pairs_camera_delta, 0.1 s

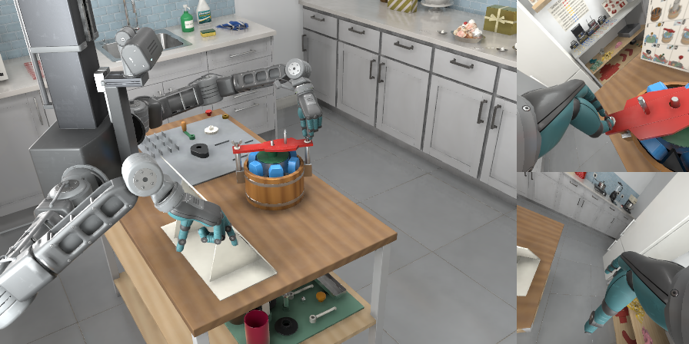R -109 154 1104, 5 86 51, 99 -9 5, 72, tips 15 -12 123, 16 105 124, 7 44 75, -10 40 66. L 171 -129 1771, 6 86 51, -35 -46 82, 3, tips 22 -35 123, 15 -63 125, 7 -44 70, -10 -40 61. Base. Camera 1035, -6 -86 -51

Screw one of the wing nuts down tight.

R: position x=-1 y=+0 z=+0 grip=-1 thumb thumb_x=+0 thumb_y=+0 thumb_z=+0 index index_x=+0 index_y=+0 index_z=+0 middle middle_x=+0 middle_y=+0 middle_z=+0 ring ring_x=+0 ring_y=+0 ring_z=-1 | L: position x=-3 y=+0 z=-2 rotation rx=+1.0 ry=+12.2 rz=+7.8 grip=-3 thumb thumb_x=-6 thumb_y=-3 thumb_z=-1 index index_x=+1 index_y=+7 index_z=-2 middle middle_x=+0 middle_y=+0 middle_z=-3 ring ring_x=+0 ring_y=+0 ring_z=-3 | base forward=+0 left=+0 turn_left=+0.0
